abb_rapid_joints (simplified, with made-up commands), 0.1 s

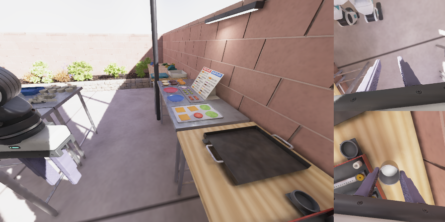R joints 78 112 -75 92 -85 93 1, 233 -655 997, 0 0 -100, -35 -94 0, 55. L joints 114 68 -93 128 -71 100 -118, 331 270 1065, 0 0 -100, 0 100 0, 47. Torso joints 387. Base. Camera 160 -3 1378, 85 -3 -52, -3 -100 0
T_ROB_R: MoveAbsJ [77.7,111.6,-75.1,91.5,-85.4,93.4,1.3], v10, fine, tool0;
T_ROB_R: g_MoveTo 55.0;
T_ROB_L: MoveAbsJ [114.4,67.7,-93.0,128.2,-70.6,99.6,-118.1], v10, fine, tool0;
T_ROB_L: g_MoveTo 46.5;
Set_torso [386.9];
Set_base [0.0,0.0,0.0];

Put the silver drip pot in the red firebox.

T_ROB_R: MoveAbsJ [77.0,109.8,-73.3,98.9,-84.7,93.8,0.8], v300, fine, tool0;
T_ROB_R: g_MoveTo 49.6;
Set_base [-0.2,0.0,0.0];
